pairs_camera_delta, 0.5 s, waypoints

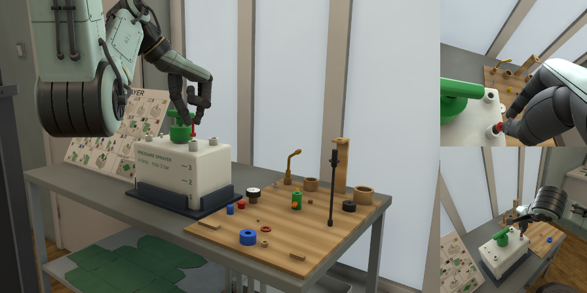R -65 -67 904, 6 96 26, 95 -14 29, 0, tips 19 45 149, 22 67 150, 8 54 78, -13 50 69. Base. Camera 385, -1 -97 -24

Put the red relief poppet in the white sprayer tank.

position x=+0 y=+17 z=+5 rotation rx=-0.3 ry=+0.0 rz=+0.0 grip=+1 thumb thumb_x=+1 thumb_y=+5 thumb_z=-2 index index_x=+1 index_y=-5 index_z=-2 middle middle_x=+0 middle_y=+0 middle_z=+0 ring ring_x=+0 ring_y=+0 ring_z=+0 | base forward=+0 left=+0 turn_left=+0.0
